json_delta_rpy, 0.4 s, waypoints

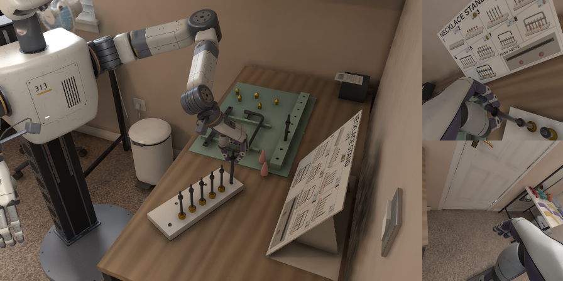R 443 -299 241, 0 0 -100, 91 -41 0, 96, tips 15 -12 123, 21 106 124, 4 106 125, -13 107 122, -28 104 102. L 588 277 137, 0 0 -100, -77 -64 0, 12, tips 15 -32 124, 24 -59 125, 6 -59 125, -10 -42 58, -22 -41 52. Base. Camera 1135 -402 897, -54 57 -62, 73 68 -1

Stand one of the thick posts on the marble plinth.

{"right": {"position": {"x": 0.0, "y": -0.2, "z": 0.0}}, "left": {"position": {"x": -1.5, "y": -1.4, "z": -10.0}, "rotation": {"roll": 0.3, "pitch": 0.3, "yaw": -0.1}, "grip": 0.00, "thumb": {"thumb_x": 0.0, "thumb_y": -6.7, "thumb_z": -1.8}, "index": {"index_x": -0.2, "index_y": 2.4, "index_z": -0.7}, "middle": {"middle_x": -0.2, "middle_y": 3.7, "middle_z": -1.7}, "ring": {"ring_x": -0.4, "ring_y": -0.4, "ring_z": 0.3}, "little": {"little_x": 0.4, "little_y": 0.0, "little_z": 0.5}}, "base": {"forward": 0.1, "left": -0.4, "turn_left": 0.0}}
